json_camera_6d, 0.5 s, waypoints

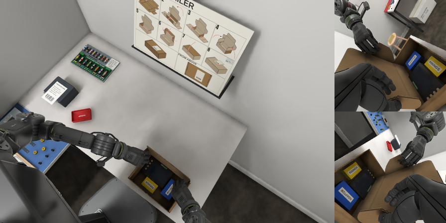R 57 312 865, 22 7 97, -73 -65 21, 21, tips 13 20 105, 17 54 105, 3 55 105, -11 54 102, -23 55 92. L -111 192 916, 22 8 97, -84 -49 23, 19, tips 13 -23 105, 17 -54 105, 3 -55 106, -10 -53 103, -23 -55 92. Base. Camera 1112, 0 -37 -93
{"right": {"position": [0.057, 0.312, 0.865], "rotation": [-0.650, 0.755, 0.090, -0.728, -0.652, 0.210], "gripper": 0.021, "thumb": [0.013, 0.020, 0.105], "index": [0.017, 0.054, 0.105], "middle": [0.003, 0.055, 0.105], "ring": [-0.011, 0.054, 0.102], "little": [-0.023, 0.055, 0.092]}, "left": {"position": [-0.111, 0.192, 0.916], "rotation": [-0.496, 0.867, 0.036, -0.840, -0.490, 0.231], "gripper": 0.019, "thumb": [0.013, -0.023, 0.105], "index": [0.017, -0.054, 0.105], "middle": [0.003, -0.055, 0.106], "ring": [-0.010, -0.053, 0.103], "little": [-0.023, -0.055, 0.092]}, "base": [0.000, 0.000, 0.000]}

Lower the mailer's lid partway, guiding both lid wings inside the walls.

{"right": {"position": [0.054, 0.312, 0.867], "rotation": [-0.664, 0.742, 0.092, -0.714, -0.665, 0.218], "gripper": 0.014, "thumb": [0.013, 0.020, 0.104], "index": [0.017, 0.044, 0.106], "middle": [0.003, 0.047, 0.105], "ring": [-0.011, 0.045, 0.102], "little": [-0.023, 0.045, 0.092]}, "left": {"position": [-0.108, 0.194, 0.915], "rotation": [-0.475, 0.879, 0.033, -0.853, -0.470, 0.229], "gripper": 0.011, "thumb": [0.013, -0.021, 0.105], "index": [0.017, -0.045, 0.105], "middle": [0.003, -0.044, 0.106], "ring": [-0.010, -0.043, 0.102], "little": [-0.023, -0.045, 0.092]}, "base": [0.000, 0.000, 0.000]}
